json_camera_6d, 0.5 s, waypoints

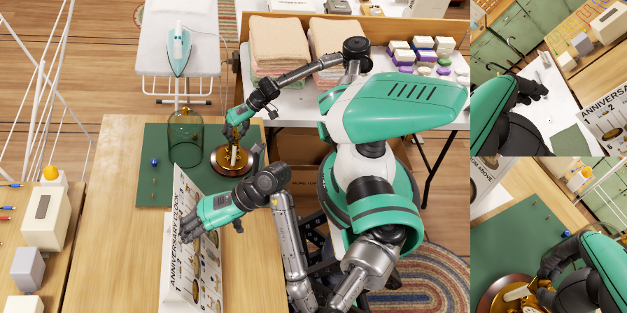R 2 -67 1625, -8 67 74, -95 17 -26, 10, tips 13 33 124, 24 57 125, 6 60 125, -9 41 58, -21 41 52. L -48 158 1001, -8 67 73, 100 2 8, 96, tips 15 12 123, 21 -106 124, 4 -106 125, -13 -107 122, -28 -104 102. Base. Camera 1336, 7 -68 -73
{"right": {"position": [0.002, -0.067, 1.625], "rotation": [0.300, 0.720, -0.626, -0.950, 0.169, -0.261], "gripper": 0.010, "thumb": [0.013, 0.033, 0.124], "index": [0.024, 0.057, 0.125], "middle": [0.006, 0.060, 0.125], "ring": [-0.009, 0.041, 0.058], "little": [-0.021, 0.041, 0.052]}, "left": {"position": [-0.048, 0.158, 1.001], "rotation": [-0.042, -0.739, 0.673, 0.996, 0.020, 0.085], "gripper": 0.096, "thumb": [0.015, 0.012, 0.123], "index": [0.021, -0.106, 0.124], "middle": [0.004, -0.106, 0.125], "ring": [-0.013, -0.107, 0.122], "little": [-0.028, -0.104, 0.102]}, "base": [0.000, 0.000, 0.000]}

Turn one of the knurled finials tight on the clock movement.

{"right": {"position": [0.003, -0.067, 1.627], "rotation": [0.299, 0.719, -0.627, -0.951, 0.173, -0.256], "gripper": 0.028, "thumb": [0.014, 0.026, 0.124], "index": [0.024, 0.069, 0.125], "middle": [0.007, 0.069, 0.125], "ring": [-0.009, 0.040, 0.061], "little": [-0.021, 0.040, 0.056]}, "left": {"position": [-0.048, 0.157, 1.001], "rotation": [-0.042, -0.738, 0.673, 0.996, 0.020, 0.085], "gripper": 0.096, "thumb": [0.015, 0.012, 0.123], "index": [0.021, -0.106, 0.124], "middle": [0.004, -0.106, 0.125], "ring": [-0.013, -0.107, 0.122], "little": [-0.028, -0.104, 0.102]}, "base": [0.000, 0.000, 0.000]}
